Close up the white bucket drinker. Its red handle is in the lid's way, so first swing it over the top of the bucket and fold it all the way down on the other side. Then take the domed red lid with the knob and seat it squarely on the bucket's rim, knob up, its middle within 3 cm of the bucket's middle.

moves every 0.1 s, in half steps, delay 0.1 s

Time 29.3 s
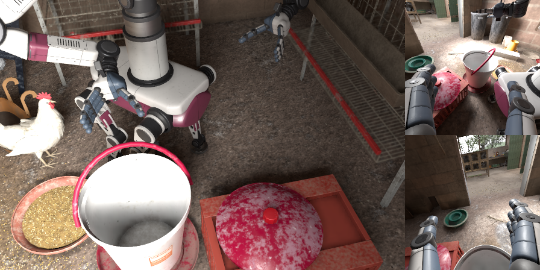C545 R442670434522519404403509479126t500425645i523574647m500574647r477574647e362623468 L551684537441538429423500564126t500576645i523426647m500426647r477426647e572590612

hold
Re509494485
Re518486469
Re526482460
Re530482459
R497498495502502498500t500505500i500494500m500494500r500494500e525480464
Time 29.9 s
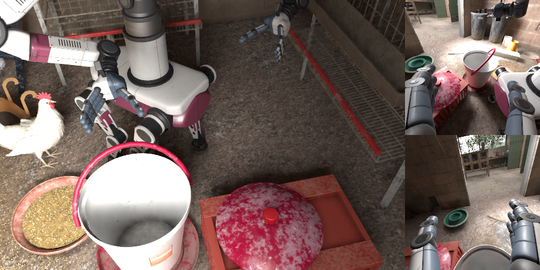C545 R442670434522519404403510479126t500425645i523574647m500574647r477574647e365620463 L551684537441538429423500564126t500576645i523426647m500426647r477426647e572590612

R489490480507508495500t500512500i500488500m500488500r500488500e513470472
R482480464510514492500
R477470449514518488500t500507500i500501500m500501500r500501500
R479464435519522487500t500508502i500497501m500497501r500497501
R492460431521526487500t500499500i500497500m500497500r500497500
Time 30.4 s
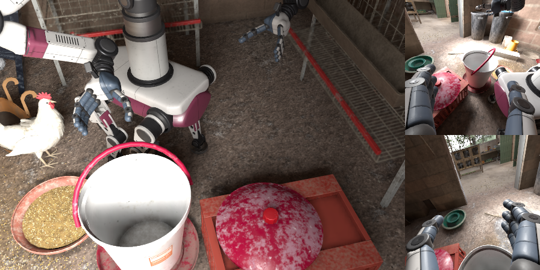C545 R438666425514526405402518491111t500436646i523565647m500565647r477565647e371609452 L551684537441538429423500564126t500576645i523426647m500426647r477426647e572590612

R506458432521528487500t500500499i500497499m500497499r500497499e625350419
R528452436518530489500t500500498i500498499m500498499r500498499
R545450441518530491500t500507500i500498500m500498500r500498500e535442488
R554464463516526493500t500520502i500490502m500490502r500490502e524484492 Le500500500
R555478486513522494500t500501500i500498500m500498500r500498500e550490483 Le500500502
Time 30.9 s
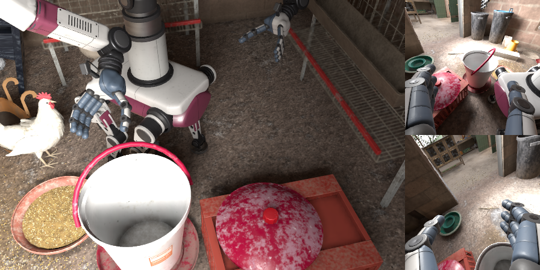C545 R444655409494542409406527518103t500439645i523560647m500560647r477560647e392579437 L551684537441538429423500564126t500576645i523426647m500426647r477426647e572590612

R555488498511518496500t500509501i500494501m500494501r500494501
R566490508511520496500t500491498i500504499m500504499r500504499
R579498527513526494500
R584510550515530495500
R575522569515532497500
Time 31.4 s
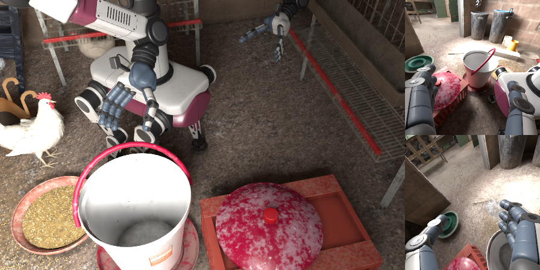C545 R461653412478552417413528541100t500441646i523558647m500558647r477558647e414573433 L551684537441538429423500564126t500576645i523426647m500426647r477426647e572590612

R556530583514534499500e636496513
R534538592512534500500e632486524
R513542594510534500500e622486534
R494544590508534501500e592508529
R480544588506536503500e563530520
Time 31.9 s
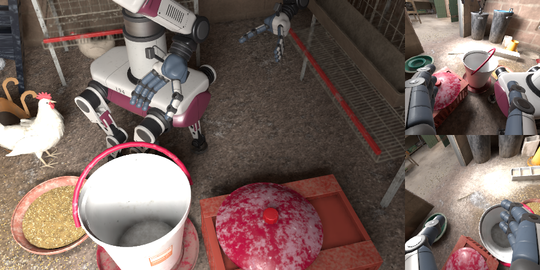C545 R471663436455560433430523568103t500439645i523560647m500560647r477560647e451572437 L551684537441538429423500564126t500576645i523426647m500426647r477426647e572590612

R468546586503536505500e557532521
R459546582501536504500e551532522
R451546578499536504500e534544514
R448546574497536506500
R442546571495536505500
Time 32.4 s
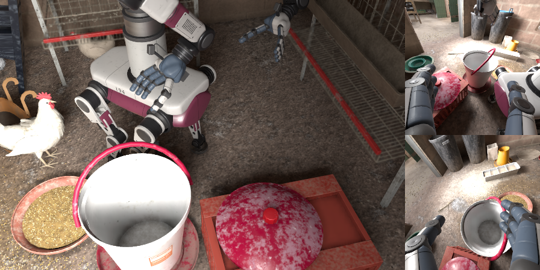C545 R461675459434558452454520587103t500439645i523560647m500560647r477560647e466581443 L551684537441538429423500564126t500576645i523426647m500426647r477426647e572590612

R443540565493534505500
R449534556491530504500
R457528545491526504500
R463524536493520505500
R473518526495514503500
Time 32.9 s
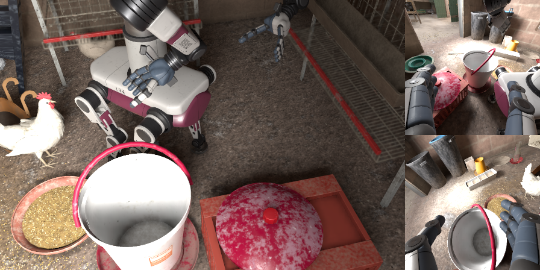C545 R447684474421552467478526594103t500439645i523560647m500560647r477560647e469595445 L551684537441538429423500564126t500576645i523426647m500426647r477426647e572590612

hold
hold
R500500500
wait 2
R500506500e502504498 L500508500e503510505
R498518500e516510499 L498522502e510526512
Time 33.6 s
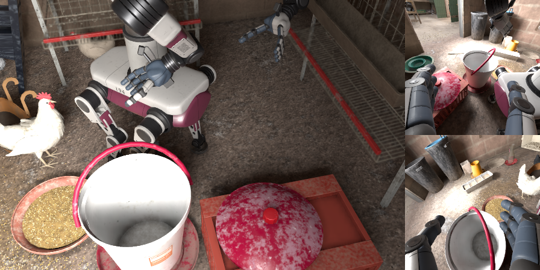C545 R445686477419550470482527594103t500439645i523560647m500560647r477560647e469598446 L551684537441538429423500564126t500576645i523426647m500426647r477426647e572590612

R498532500500502502500e531522499 L498536502502500502500e517542517
R500542500502502502500e537532499 L500546500e521552520
R500550502e539542499 L500554500502500502500e521560518
R500552502e539548497 L500556502e522562514
R500548502e536548492 L500550500e524554513
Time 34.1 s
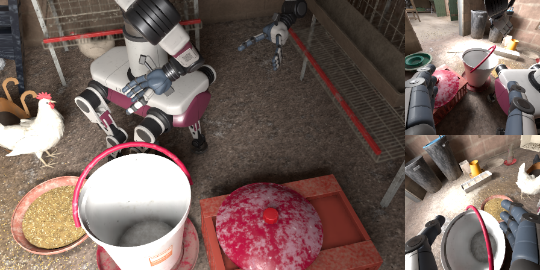C545 R444695477418550471482526595103t500439645i523560647m500560647r477560647e477605446 L550694538440538430423498564126t500576645i523426647m500426647r477426647e576602616

R500546500502500502500e534550490 L500546500e524552513
R500540500e533548488 L500542500e524548513
R500540500e531548487 L498542502500500502500e524548513
R500542500e533548488 L498540500e524550513
R498542500e533550488 L500542500e524550513
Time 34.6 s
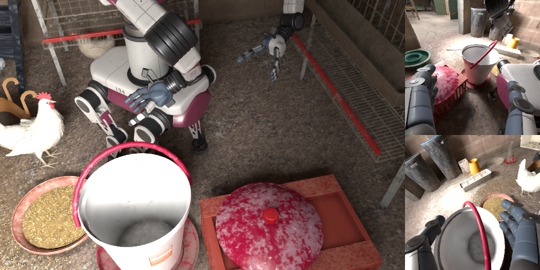C545 R444708477418549471482525595103t500439645i523560647m500560647r477560647e486618443 L550707538440538430423498564126t500576645i523426647m500426647r477426647e583616619

R500540500e533550488 L502540500e524548513
R500538500e533550488 L500538500e524546515
R500538500e534550490 L500536500e522548514
R502542498e536550492 L500538500e520550514
R502540498498500498500e534548492 L502538498498500498500e519548516
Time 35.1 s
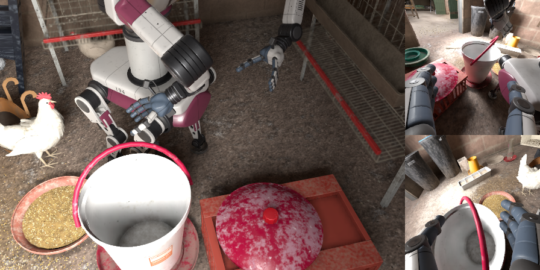C545 R443718477418549471482525595103t500439645i523560647m500560647r477560647e495632440 L550718538440538430423497564126t500576645i523426647m500426647r477426647e589629623

R502538498e536546492 L503534496e518546515
R502530498498500498500e536540494 L502526498498500498500e517542519
R504520499e533528496 L504514499e513530519
R504510499498500498500e524508502 L505502497498500498500e506516513
R502502498
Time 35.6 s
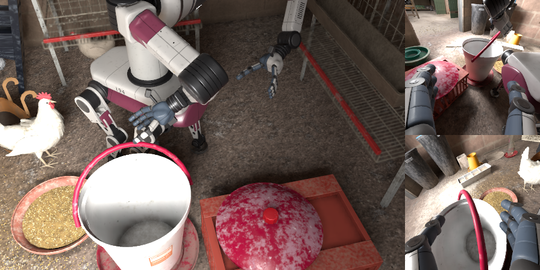C545 R444727477419550471482527595103t500439645i523560647m500560647r477560647e504643438 L551726538440538429423499564126t500576645i523426647m500426647r477426647e594641627

hold
hold
hold
hold
R485516495t500509500i500493500m500493500r500493500
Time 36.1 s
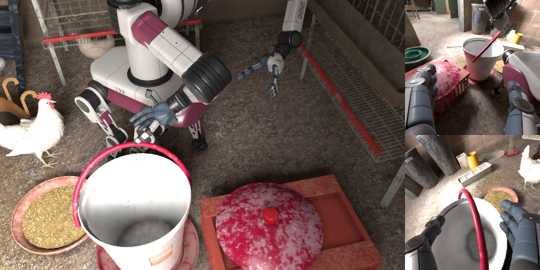C545 R445727477419550470482527595103t500439645i523560647m500560647r477560647e505642439 L551725537441538429423500564126t500576645i523426647m500426647r477426647e594641628

R474534489t500514500i500489500m500489500r500489500
R466544484500498498500i500489500m500489500r500489500
R467544482t500508500i500489500m500489500r500489500
R473536483t500504500i500489500m500489500r500489500
R482524485502500500500t500503500i500489500m500489500r500489500
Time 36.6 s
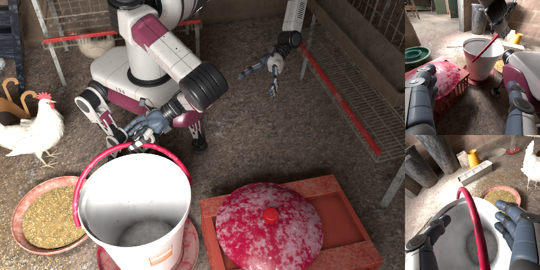C545 R438736474419551470482528594080t500451645i523548647m500548647r477548647e503649438 L551725537441538429423500564126t500576645i523426647m500426647r477426647e594641628

R501506482504498501500t500505500i500488500m500488500r500488500
R516492481506494499500t500508500i500488500m500488500r500488500
R529484473510492500500t500509500i500495500m500495500r500495500
R536482468512490502500t500510500i500495500m500495500r500495500
R544484457515488505500t500511500m500501500
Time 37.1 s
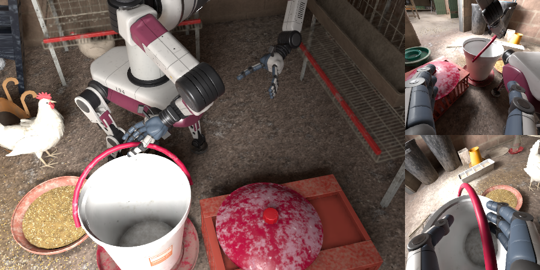C545 R440737468420552469479523595058t500457645i523533647m500533647r477533647e501646436 L551725537441538429423500564126t500576645i523426647m500426647r477426647e594641628

R550486450521486506500t500506499i500495499m500495499r500495499
R552490447525484507500t500517497i500489498m500488498r500489498
R554494447529480507500t500525492i500485496m500482496r500485496
R552502447531478510500t500520494i500490497m500488497r500490497
R550508448531478510500t500494502i500507501m500506501r500507501
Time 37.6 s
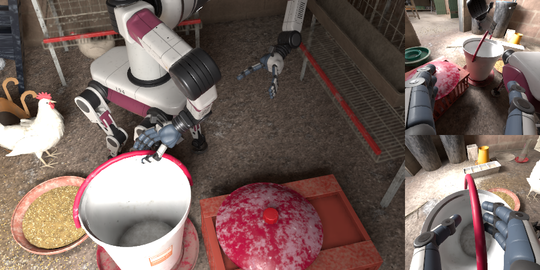C545 R453733456422554470465502594032t500474643i523523645m500524645r477523645e498633432 L551725537441538429423500564126t500576645i523426647m500426647r477426647e594641628

R545512451531478510500
R542516457533478510500t500484505m500511503
R540520461532478512500t500492502m500505501
R537522462530478512500
R535524464530478512500
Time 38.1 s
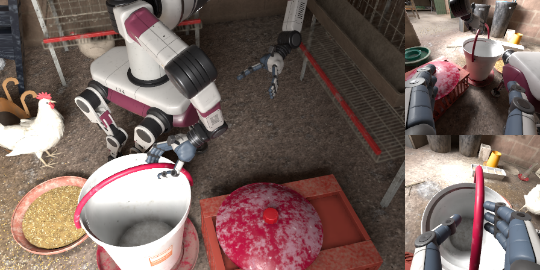C545 R465737443422555471449471581042t500469645i523529646m500530647r477529646e496632431 L551725537441538429423500564126t500576645i523426647m500426647r477426647e594641628

R533526465530478512500
R532528469530478514500
R532530471530478514500
R529532473530478514500
R527532474528478513500
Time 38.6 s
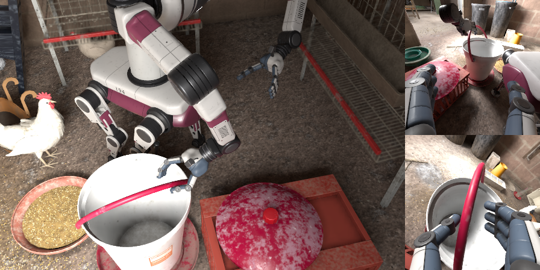C545 R474744434421553471441444559044t500469645i523530646m500530647r477530646e498639432 L551725537441538429423500564126t500576645i523426647m500426647r477426647e594641628

R526532478528476515500
R526534482528476515500
R525534484528476515500
R525534484525476517500
R523534488525476519500
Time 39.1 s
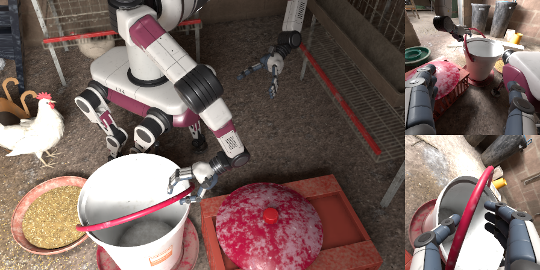C545 R481753429419550468442424529044t500468645i523530646m500530647r477530646e501650437 L551725537441538429423500564126t500576645i523426647m500426647r477426647e594641628

R522536490525476519500
R522536492523476518500
R521536494523476520500
R521536498520474522500
R518536499521474520500
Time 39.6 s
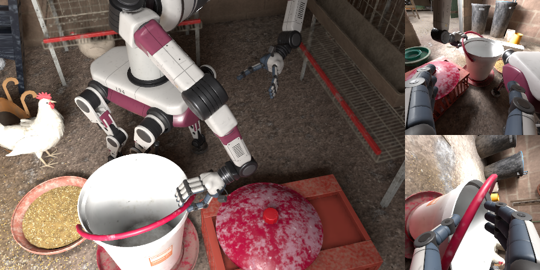C545 R487762426418542461454411499044t500468645i523530646m500530647r477530646e504664446 L551725537441538429423500564126t500576645i523426647m500426647r477426647e594641628

R518534501519472520500
R518534503518472522500
R517534507516472521500
R515534507516470521500
R515532509514470521500
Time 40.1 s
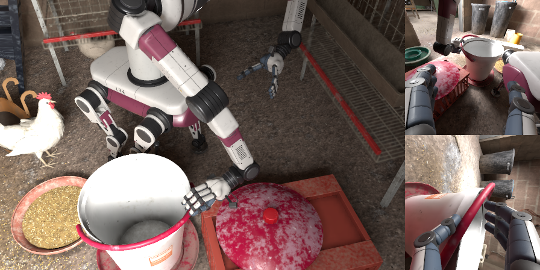C545 R492771426422534448476406475044t500468645i523530646m500530647r477530646e505678459 L551725537441538429423500564126t500576645i523426647m500426647r477426647e594641628

R514530511513468521500
R514530513513466519500
R512532514513466517500
R509534518512466514500
R506536521510464512500
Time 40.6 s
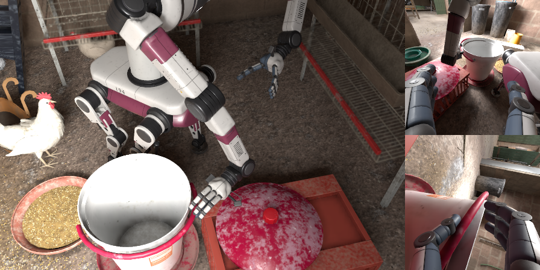C545 R496779429433528431503409460044t500468645i523530646m500530647r477530646e503690471 L551725537441538429423500564126t500576645i523426647m500426647r477426647e594641628

R506540523512464510500
R501546527514466511500
R497550528516470511500
R493550529521478510500
R489542524523490506500
